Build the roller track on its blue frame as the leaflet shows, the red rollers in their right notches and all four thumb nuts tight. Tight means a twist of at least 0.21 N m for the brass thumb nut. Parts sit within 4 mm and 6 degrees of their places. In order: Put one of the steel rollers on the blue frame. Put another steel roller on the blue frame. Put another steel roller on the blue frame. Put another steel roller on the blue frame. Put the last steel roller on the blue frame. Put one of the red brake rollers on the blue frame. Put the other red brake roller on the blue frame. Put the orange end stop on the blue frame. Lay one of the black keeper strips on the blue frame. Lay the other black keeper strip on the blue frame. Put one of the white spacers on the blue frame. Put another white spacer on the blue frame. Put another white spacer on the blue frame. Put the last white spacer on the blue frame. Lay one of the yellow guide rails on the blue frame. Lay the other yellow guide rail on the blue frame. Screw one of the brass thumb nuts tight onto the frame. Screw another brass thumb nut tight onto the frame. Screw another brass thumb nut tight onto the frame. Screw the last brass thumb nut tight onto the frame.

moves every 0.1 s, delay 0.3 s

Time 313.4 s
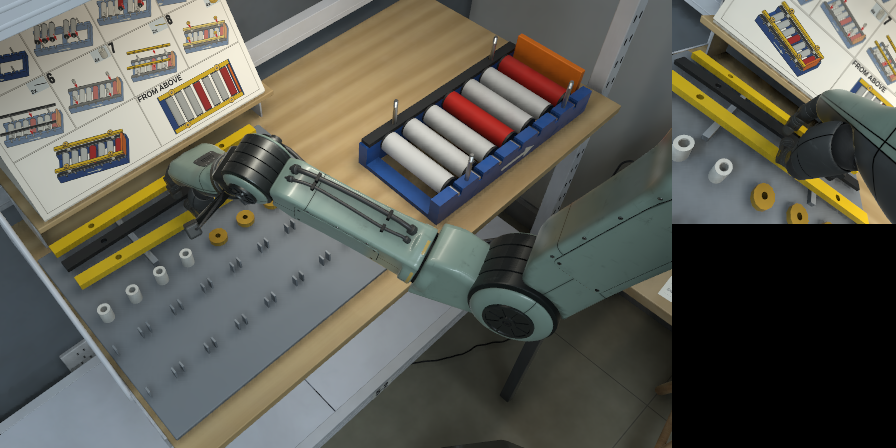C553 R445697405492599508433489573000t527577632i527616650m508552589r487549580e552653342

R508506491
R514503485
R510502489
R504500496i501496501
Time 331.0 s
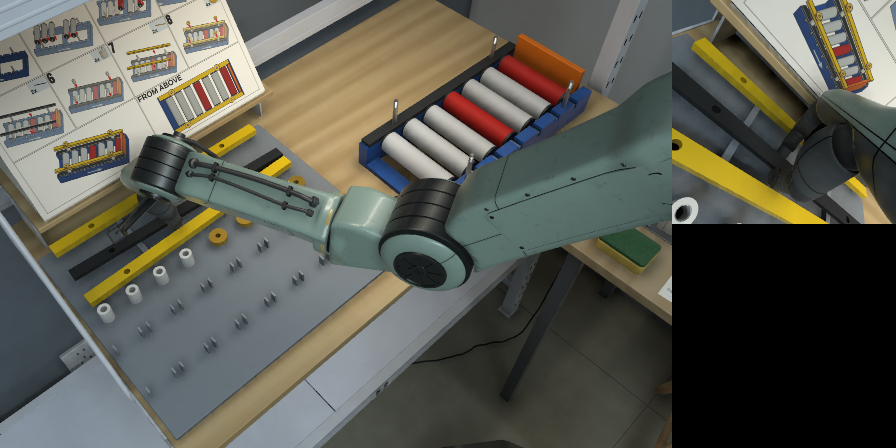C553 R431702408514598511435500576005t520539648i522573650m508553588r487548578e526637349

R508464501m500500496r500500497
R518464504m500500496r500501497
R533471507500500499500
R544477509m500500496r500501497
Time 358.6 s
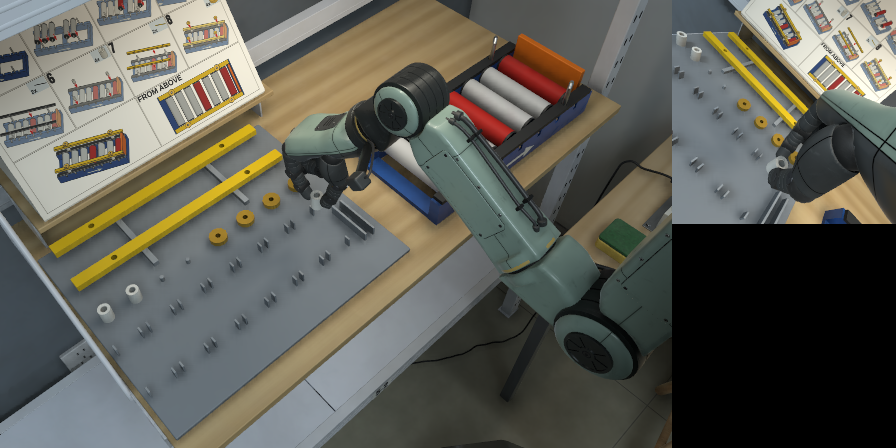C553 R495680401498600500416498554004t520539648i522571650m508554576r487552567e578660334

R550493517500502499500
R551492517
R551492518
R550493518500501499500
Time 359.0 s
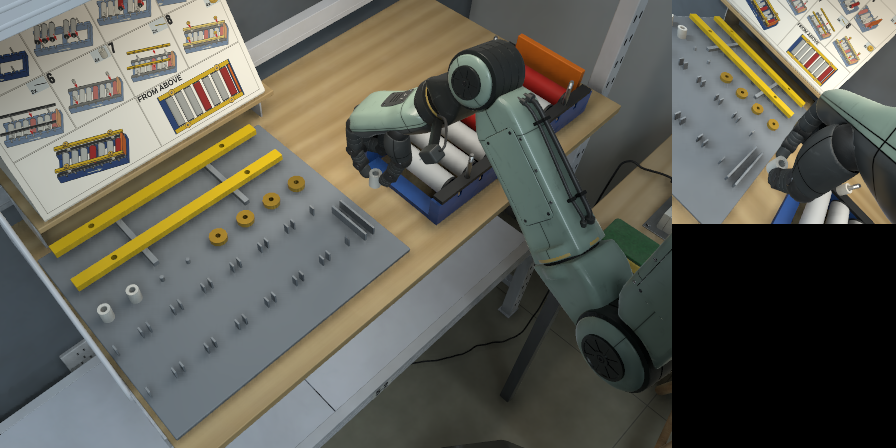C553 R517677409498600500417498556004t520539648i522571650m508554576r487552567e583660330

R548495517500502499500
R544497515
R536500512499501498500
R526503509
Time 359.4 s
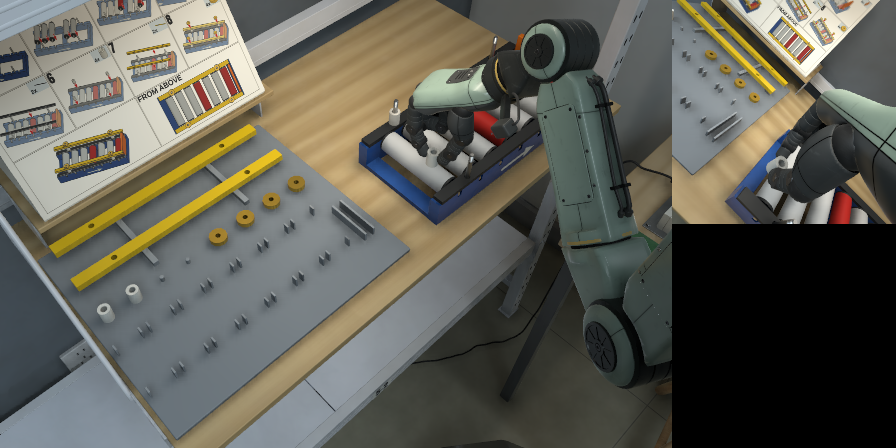C553 R539673416498600501418498557004t520539648i522571650m508554576r487552567e585660330

R514503506500501499500
hold
hold
hold
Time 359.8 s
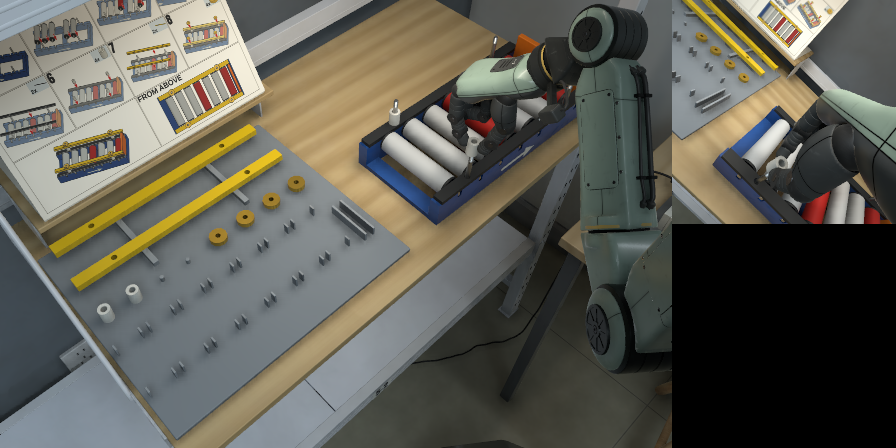C553 R553674421499600500419499558004t520539648i522571650m508554576r487552567e586660333

R499503501500500498500
R498507502
R499508501500500499500
R500506500
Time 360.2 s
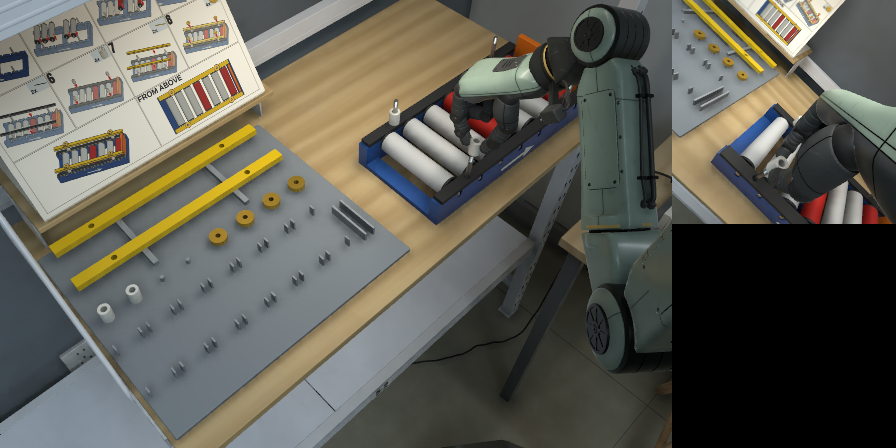C553 R553674421499600500419499559004t520539648i522571650m508554576r487552567e586660333

R500503500
hold
hold
R500508500
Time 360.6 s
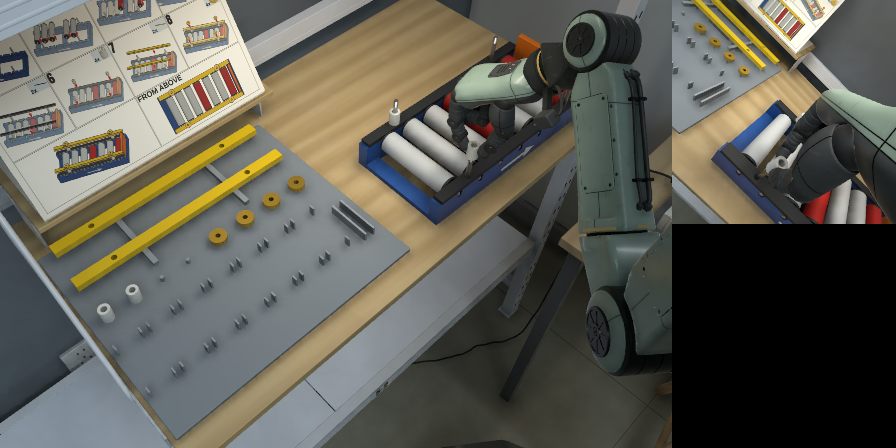C553 R553677422501600500419501559004t520539648i522571650m508554576r487552567e586660333

R500516500
R500520500
R500521499499500500500t502509498
R501518500
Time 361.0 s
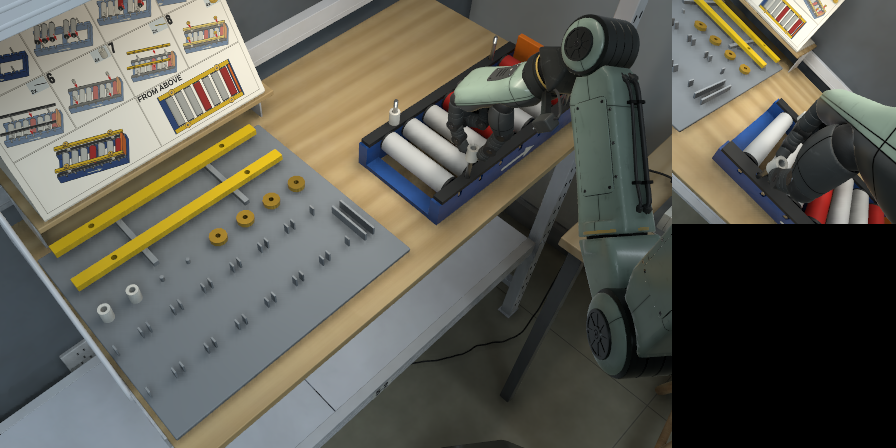C553 R553679422501600500419501559004t520539648i522571650m508554576r487552567e586660332

R500513500
R500507499
hold
hold
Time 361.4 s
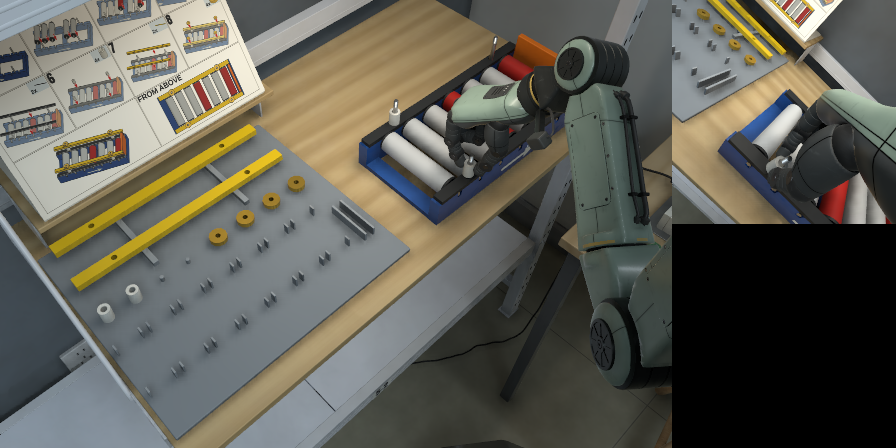C553 R553688422501600499419501559004t520539648i522571650m508554576r487552567e586660329

R500500500t501505499i501496499
R500499500t500499500i500499500
Ri500501500
R500499500t500499500
R500498500t500499500i500501500
R500496500
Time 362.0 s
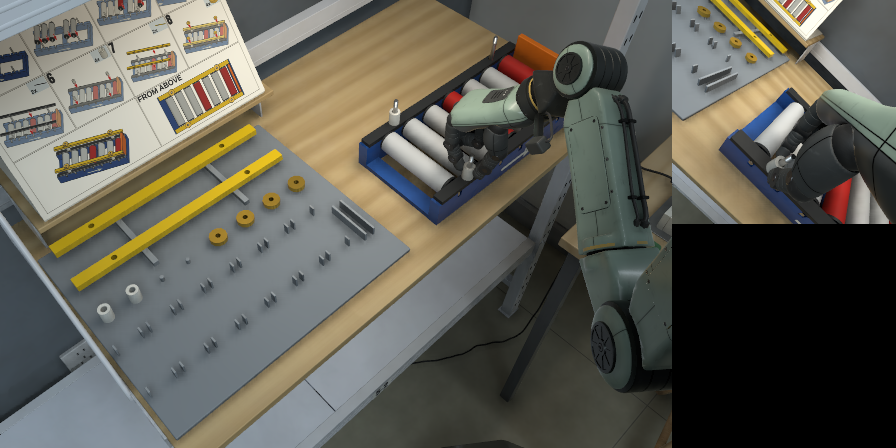C553 R553689421501600499419501559005t520539649i522572650m508554576r487552567e586660328

R500487500t500495500i499505500m500500501r500500501
R499477500t500494500i499507500m500500502r500498505
R496468499t500496500m500498508r500498506
R490464497500501500500m500499505r500499506
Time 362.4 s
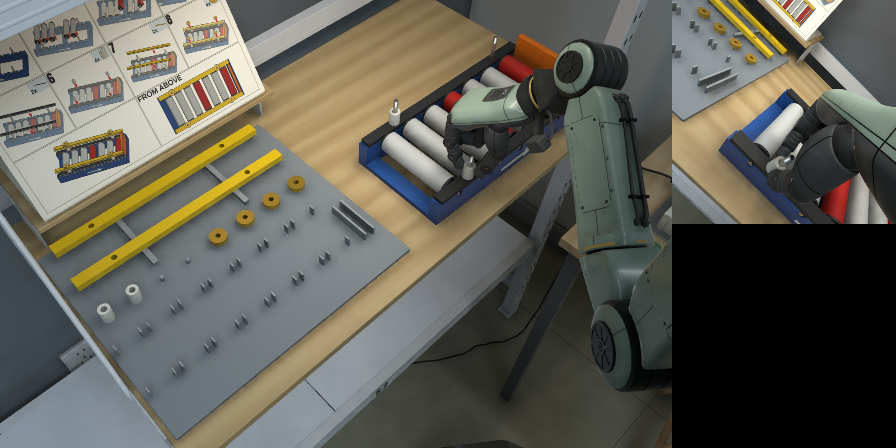C553 R553688421501600499419501559008t520537649i522573650m508554576r487552567e586660328

R473477490500503500500m499499508r500499506
R457495483500503500500m499500506r500499506
R449505480500503501500m500500506r500498504
R449508480500503501500r500499502
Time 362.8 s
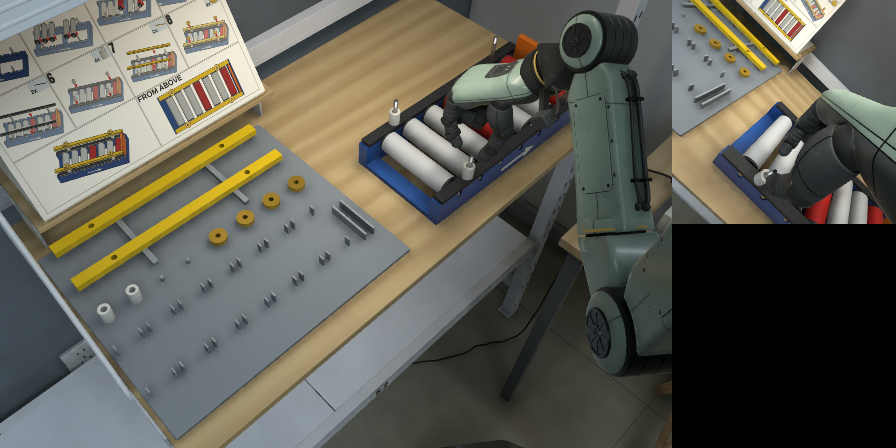C553 R551675421501600500419501559015t520532649i521580650m509553582r487550573e586660333

R449509480500503501500m500500502
R449509481500504501500
R449509481500504501500
R449509480500503501500
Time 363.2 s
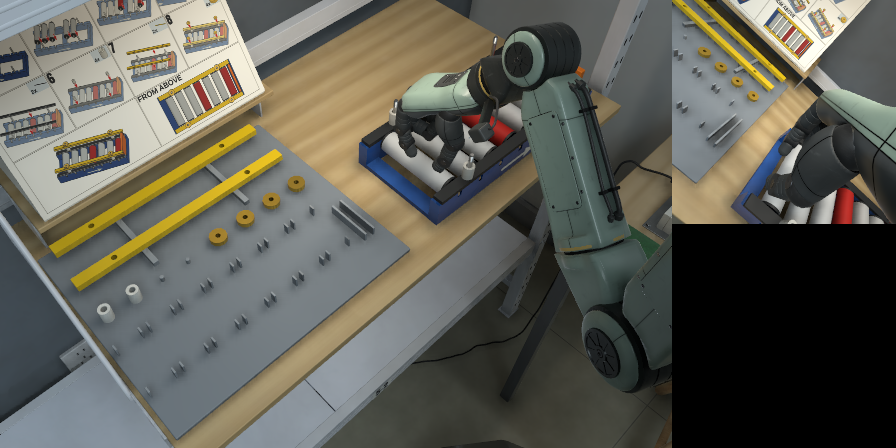C553 R531675413501600500422501563016t520532649i521581650m508552588r487548579e585660329

R449509480500503501500
R449509480500503501500
R449509480500503501500r500500501
R449508481500503501500
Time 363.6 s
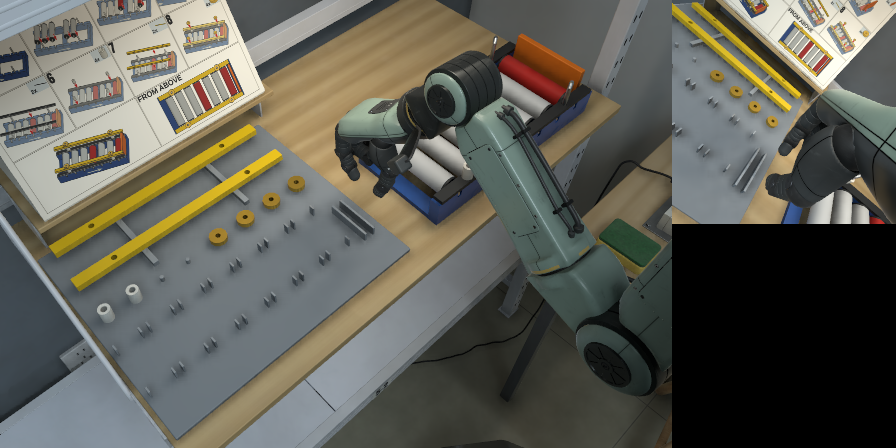C553 R508679404501600499426501567016t520532649i521581650m508552589r487548579e583660330

R449508481500503501500
R449509481500504501500
R449509480500504501500
R449508480500503501500
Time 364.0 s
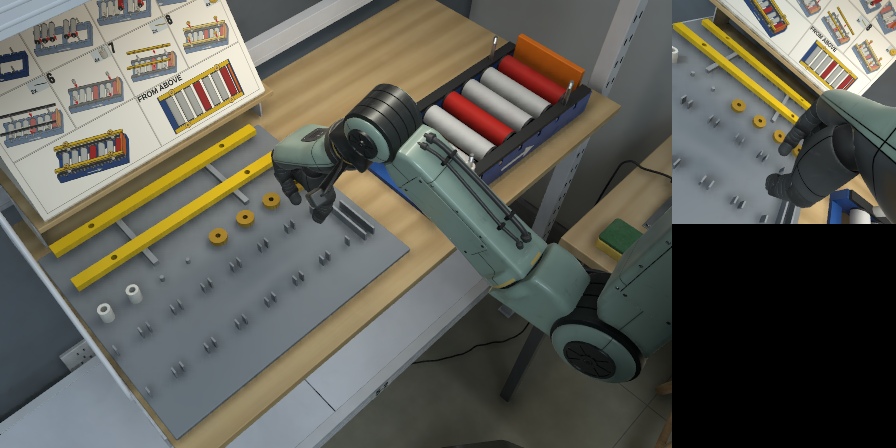C553 R486682395501600499430501571016t520532649i521581650m508552589r487548580e575659333

R450508481500503501500
R450508481500503501500
R450508481500503501500
R450508481500503501500
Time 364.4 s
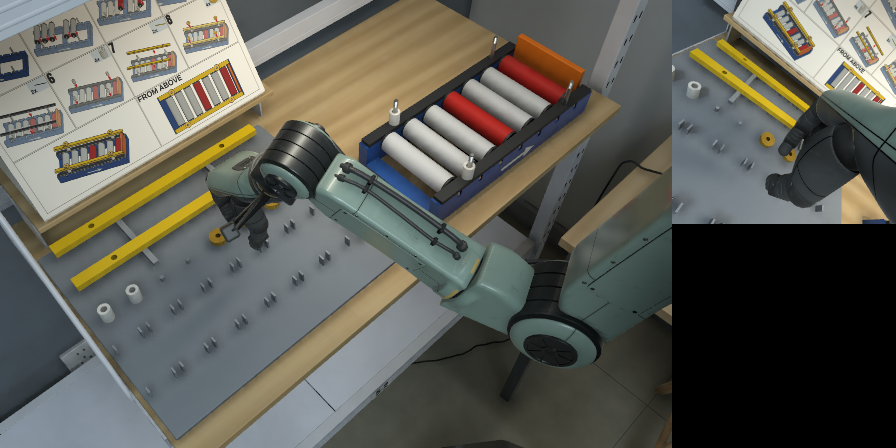C553 R463686386501600499434501575016t520532649i521581650m508552589r487548580e561657336

R452508481500503501500
R455507483501503501500
R464506486501503501500
R473504490500502501500
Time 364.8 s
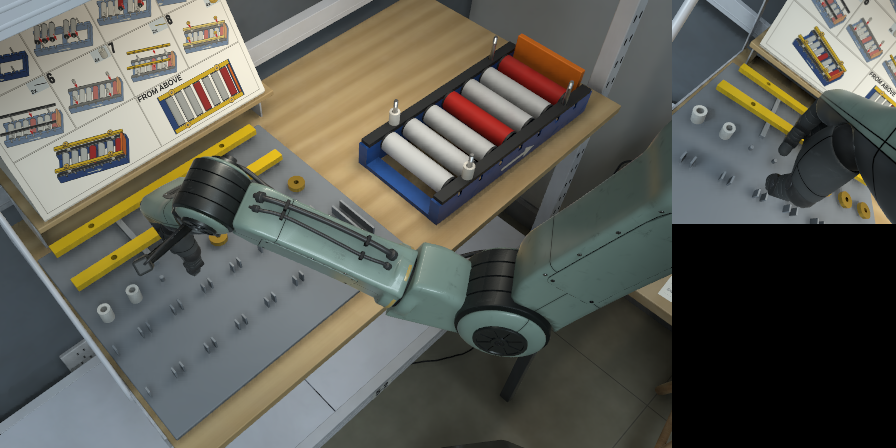C553 R441690378501600499438501578016t520532649i521581650m508552589r487548580e544651336

R485502495
hold
hold
hold
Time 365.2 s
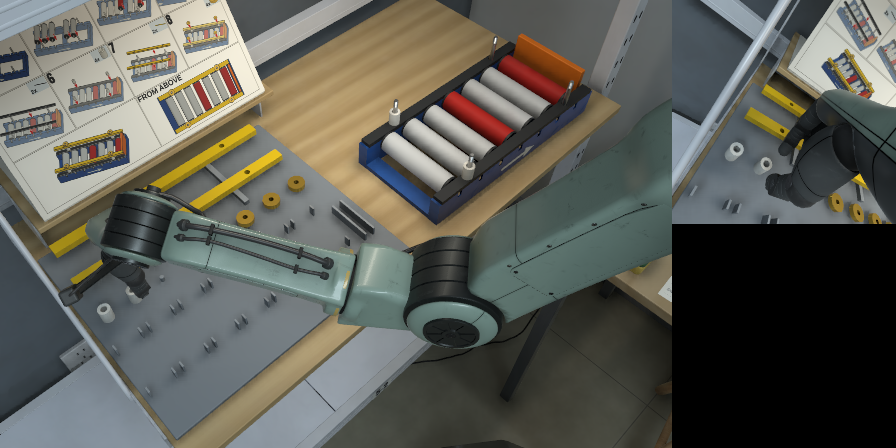C553 R425692371501600500441501581016t520532649i521581650m508552589r487548580e530643335

R501506501
R500512501
R500515501
R501514502
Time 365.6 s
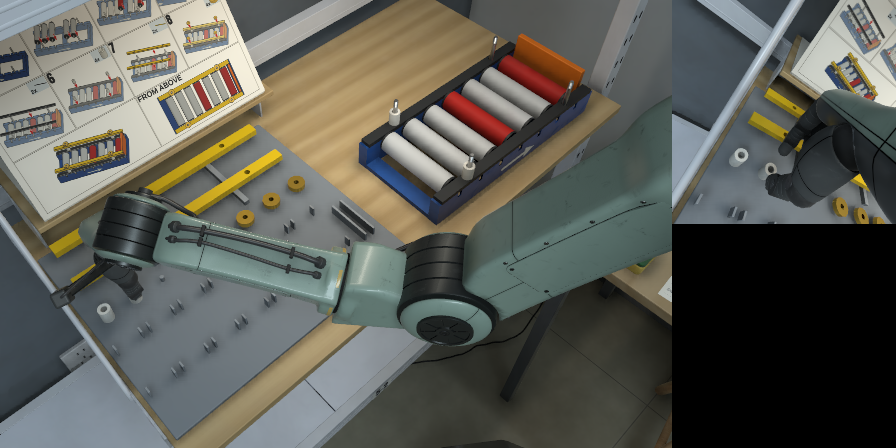C553 R424692371500600500441500581016t520532649i521581650m508552589r487548580e529643335

R501512502500500501500
R501510501
R500506501
hold
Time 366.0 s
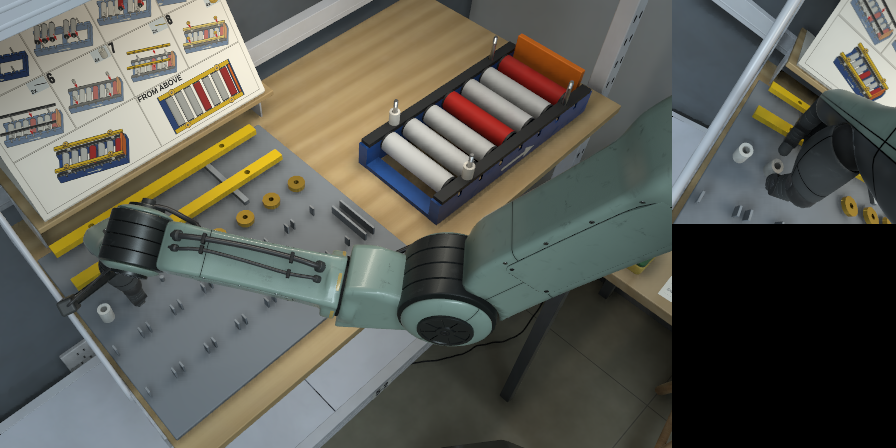C553 R424698372500600500441501581016t520532649i521581650m508552589r487548580e530643335

hold
R501499500
hold
Rt500502500i500498500
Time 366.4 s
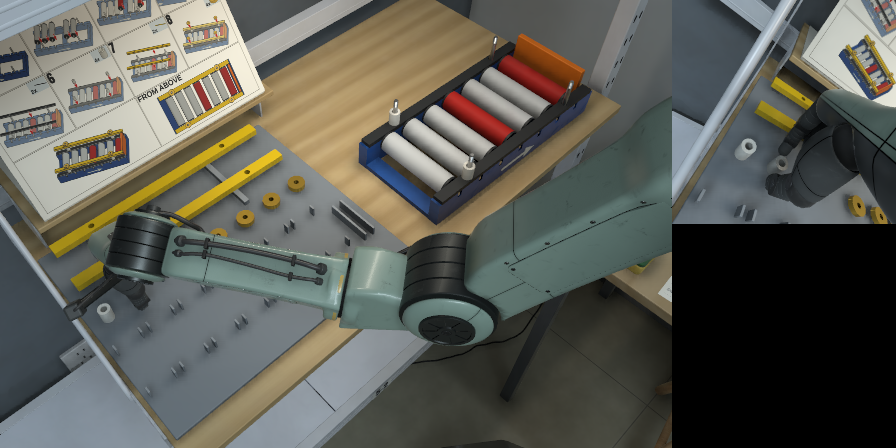C553 R424701372500600500441500581016t520532649i521581650m508552589r487548580e530643335

Rt500505500i500494500
hold
Rt499504500i500494500
Rt500504500i501494500
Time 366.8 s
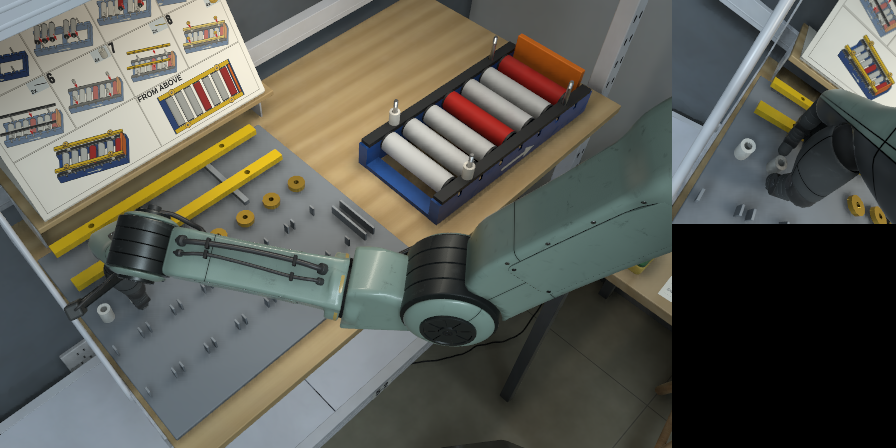C553 R424701372500600500441500581014t520533649i521580650m508552589r487548580e530643335

Rt500504500i501494500
Rt500501499i500498499
Rt500504499i500495498m500500499r500500499
Rt501508498i501491497m500500496r500500496
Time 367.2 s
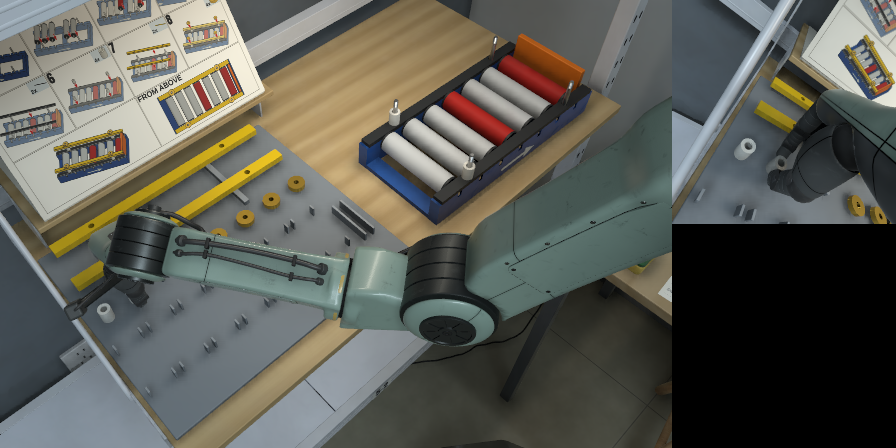C553 R424701372500600500441500581006t519538649i521573651m508552589r487548580e530643335

Rt501511497i501490497
R500498500m500500496r500500496
R500489500i502490497m500500496r500500497
R502479501m500500496r500500497
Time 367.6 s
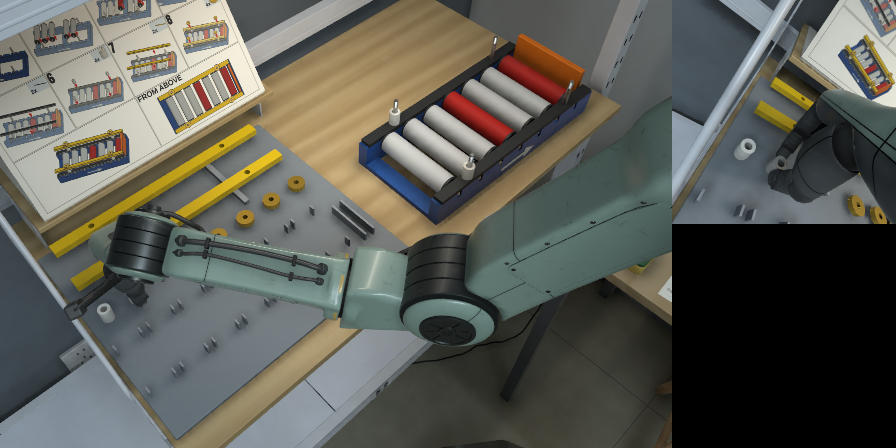C553 R424701372500600500441500581005t519538649i521571650m508552587r487548577e530643335

R510475508m500500496r500500497
R521476517t502510498m500500496r500501497
R531482525500499500500m500500496r500501497
R537489531
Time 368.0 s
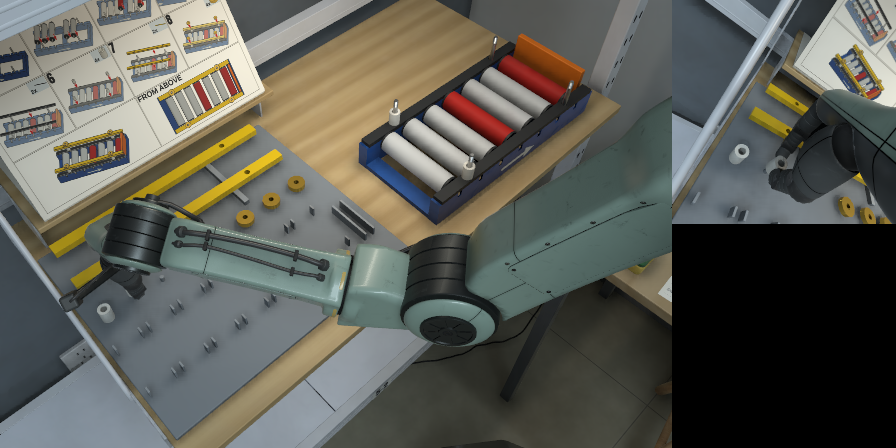C553 R424695372499600500441500581004t519539648i522571650m508553582r487548573e531643335

R540492533t503510497m500501497r500501497
R540492533500499499500
R540493533
R540493533r499502499
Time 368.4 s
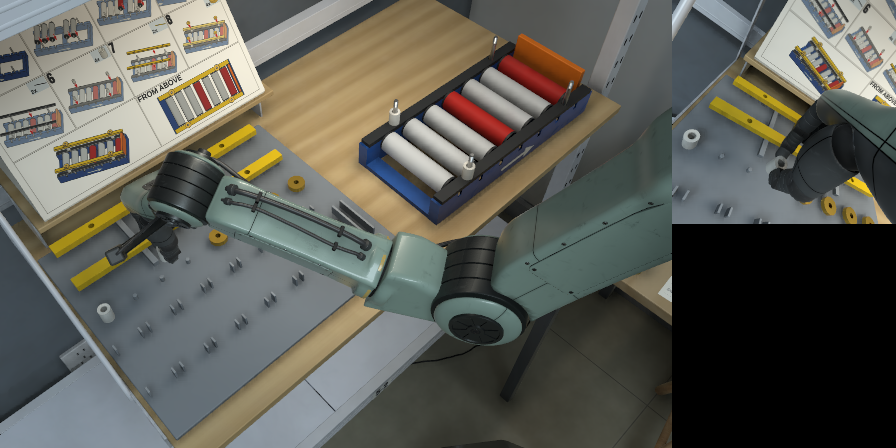C553 R438688384499600500440499580004t519539649i522571650m508553577r487549570e540648338

R540492533500499500500
R540492533
R541493533
R540492533
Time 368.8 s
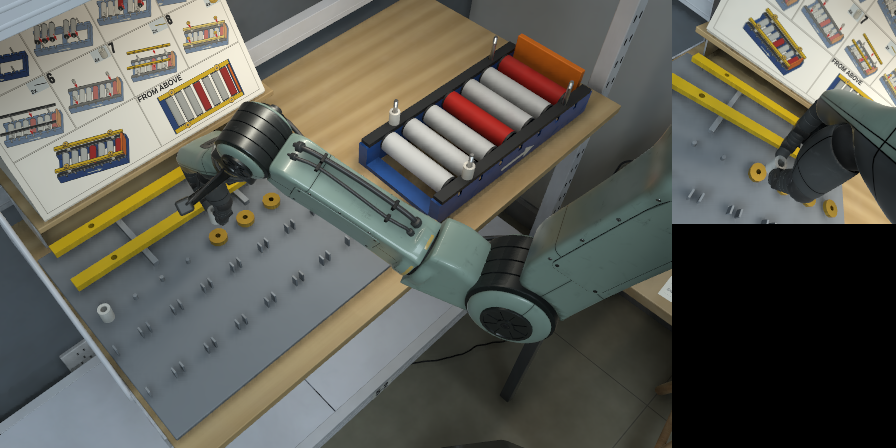C553 R456684399499600500439500579004t519539648i522571650m508554576r486551567e551653342

R540492533500499499500
R540492534
R540493533
R540492533
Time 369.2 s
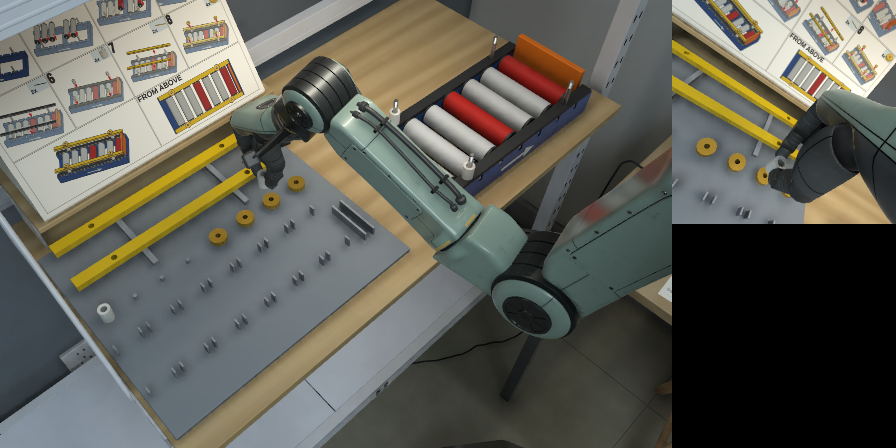C553 R474681414499600500438500579004t519539648i522571650m508554576r486552567e560655344

R540492533500499500500
R540492533
R540493533
R539492533501499499500t504510497i501491497
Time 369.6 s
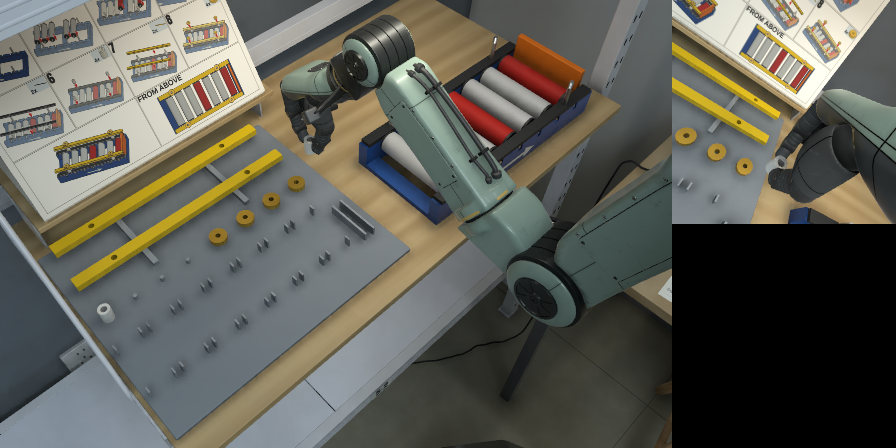C553 R492677428499600499437500578004t519539648i522571650m508554576r486552567e565656348

R540493533
R540495533
R540497533500500500500
R540499533500499500500
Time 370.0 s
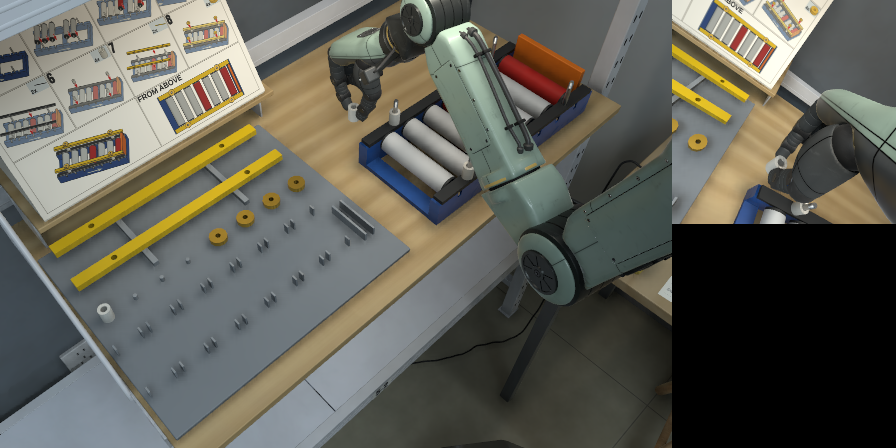C553 R509674443499600500436499577004t520539648i522571650m508554576r486552567e570655354

R541500533
R540500534
R540500533
R540500533500499499500t501510498i501490497
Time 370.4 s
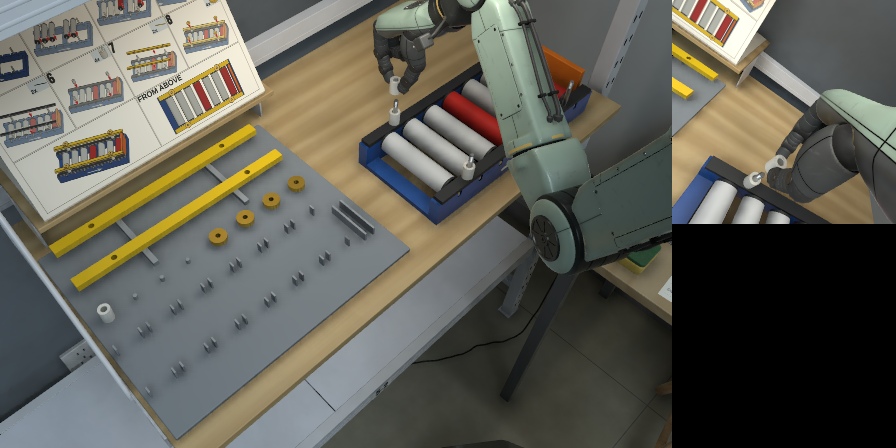C553 R527673458499600499435500576004t521539648i522571650m508554576r486552567e574653363

R540499533
R541499533
R541500533501500500500
R540500533501499500500
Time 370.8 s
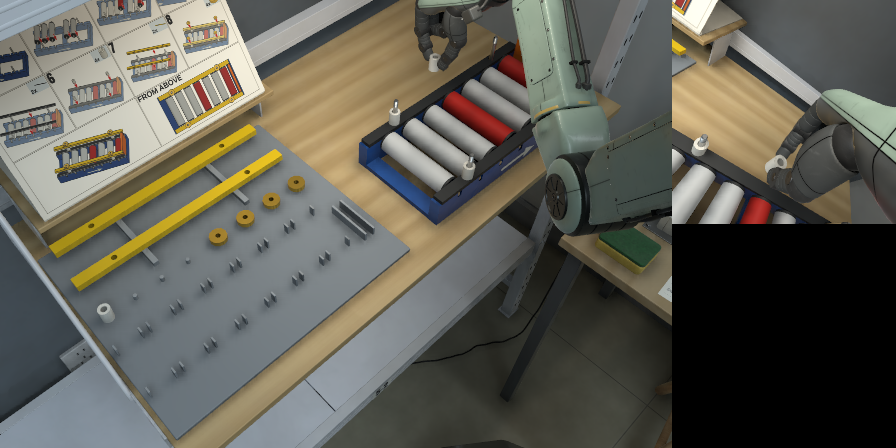C553 R545673473499600499434500575004t521539648i521571650m508554576r486552567e579648373

R538500531
R534500528
R527501522
R519502516
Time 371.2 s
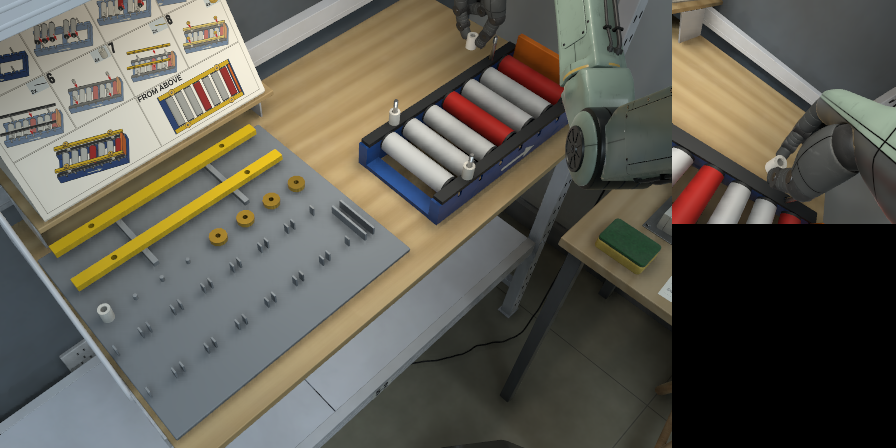C553 R563673487499600499433500575004t521539649i521571650m508554576r486552567e586641385

R510502508
hold
hold
hold
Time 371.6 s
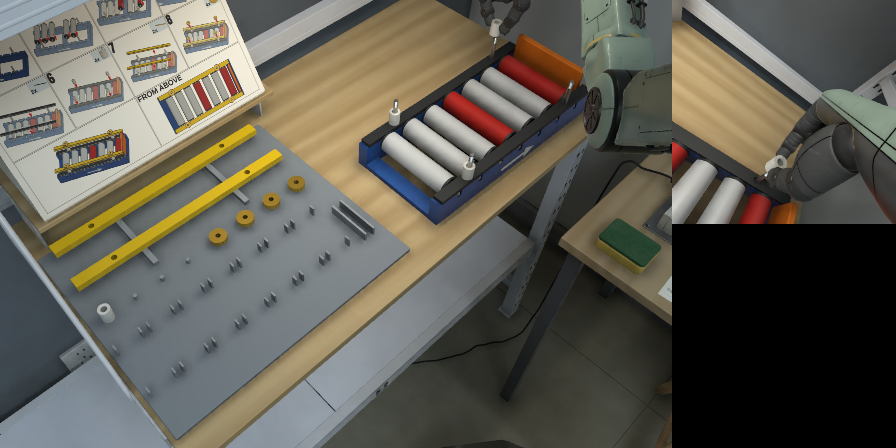C553 R574674496499600499433500575004t521539649i521571650m508554576r486552567e591634393

R500500500t500510497
R501502501
R501505501500499499500
R501506501
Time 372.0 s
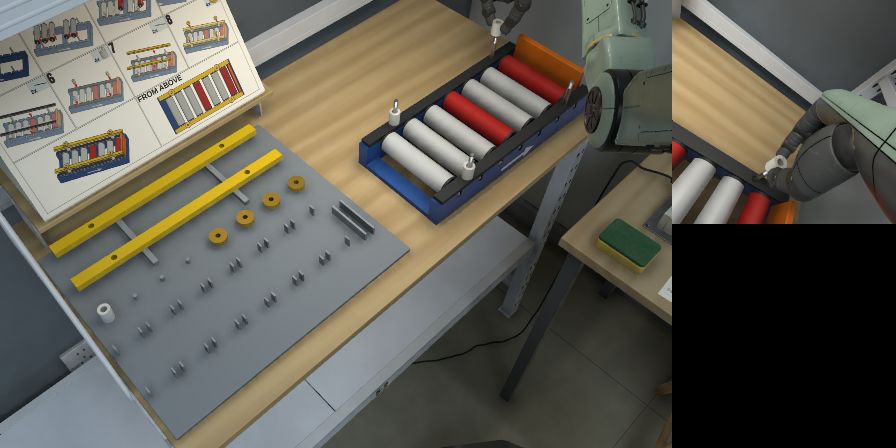C553 R574674496499600500434500575004t521539649i521571650m508554576r486552567e592634393

R500506500501500500500
R500504500
hold
hold
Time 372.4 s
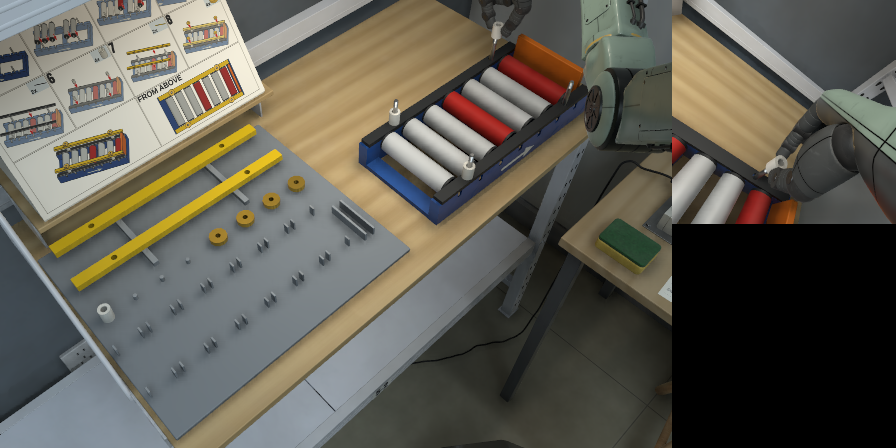C553 R574676497500600500433500574004t519539648i521571650m508554576r486552567e592634394

R500508499
R500516499501500500500
R500521499
R500521499501500500500
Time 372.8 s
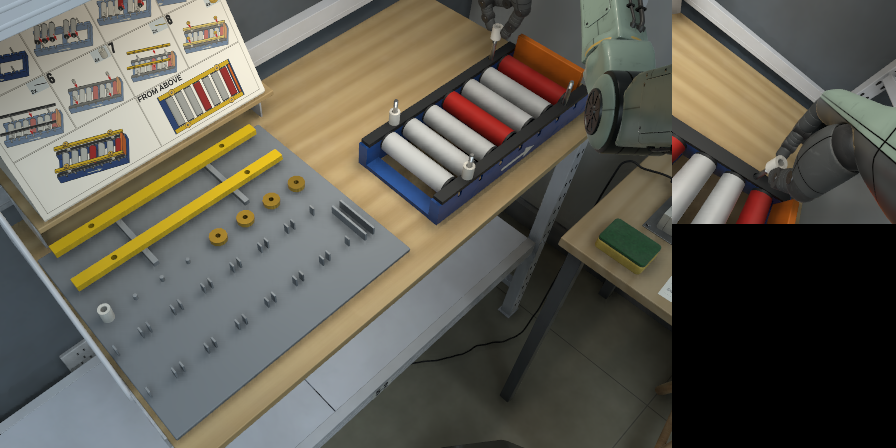C553 R574677497500600501433500574004t519539648i521571650m508554576r486552567e592635393

R500517499
R500513499
R500507500
hold
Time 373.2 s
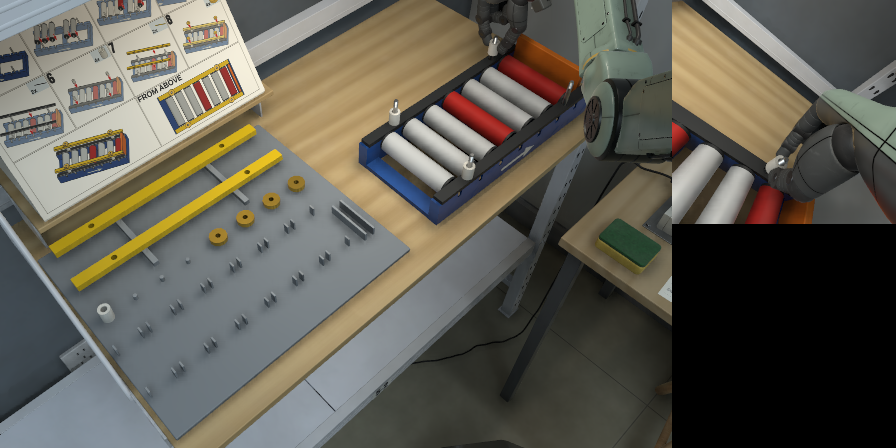C553 R574686496500600501433499574004t519539648i521571650m508554576r486552567e592636391

hold
Rt502507498i501492498
Rt500502499i500497499
R500499499t500499500i500501500
R500498499
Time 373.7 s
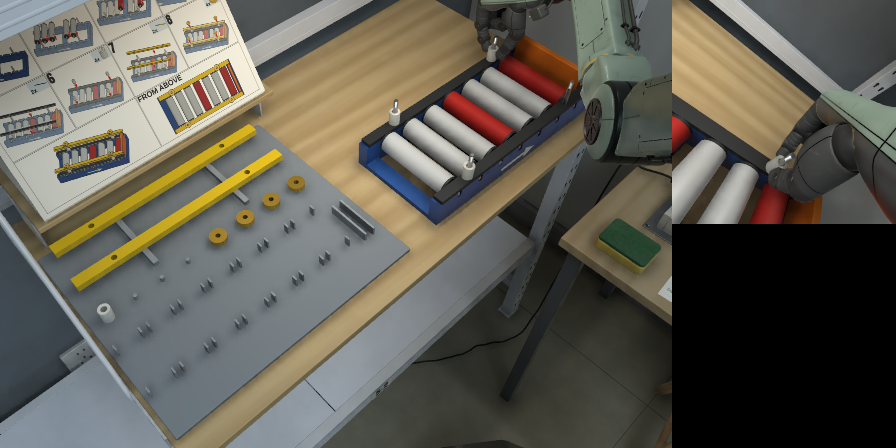C553 R574689496500600502433499574004t519539648i521571650m508554576r486552567e592637391

R500498500i500501500
R500496500t500499500
R500487500t500497500i499503500
R500477500t500493500i499508499m500499503r500498503
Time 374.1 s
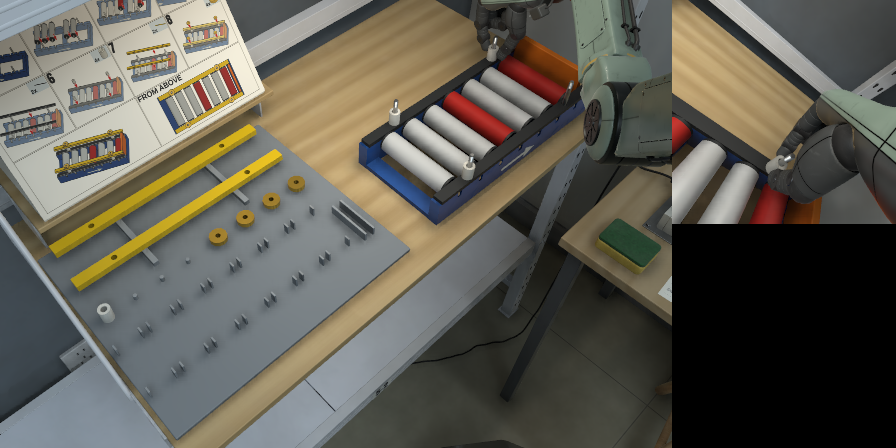C553 R574688496500600502433499574007t519538648i521573650m508554576r486552567e592637391

R497467498m500500505r501497507
R492463493t500497500i499504500m500497507r501497508
R478475482m500499508r500499507
R465491471499501500500m500501505r500500505
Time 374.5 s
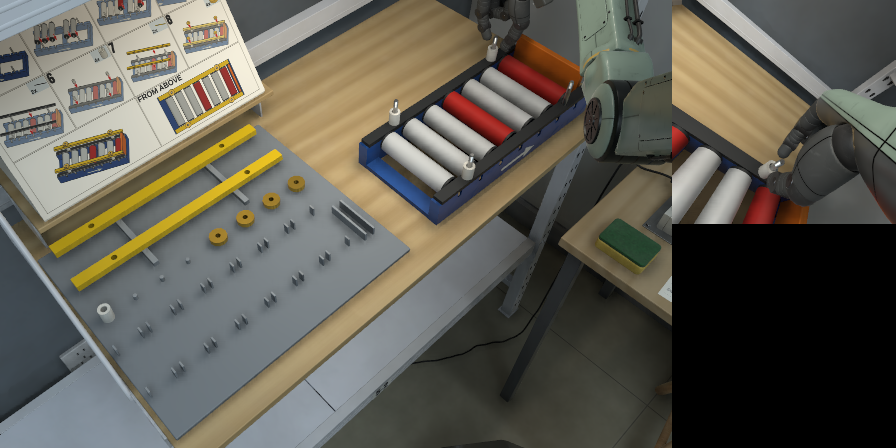C553 R574681496500600502433498574014t519533648i520579650m508553577r486551569e592636391

R458500466i500499500m500502504
R457502465m500500503r500500502
R458503465499501500500m500500503
R459503466m500500502
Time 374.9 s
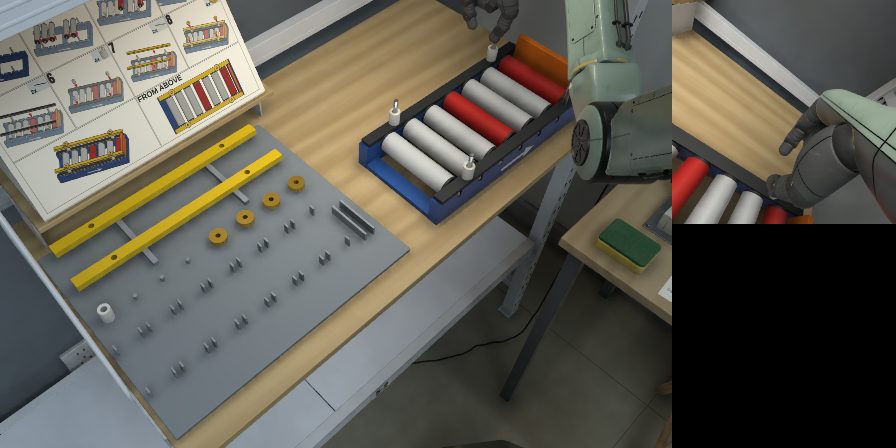C553 R563672487500600502434498575017t519531648i520581650m508552586r486549578e588640386

R459503466
R458503466
R458503466499501500500
R458503466
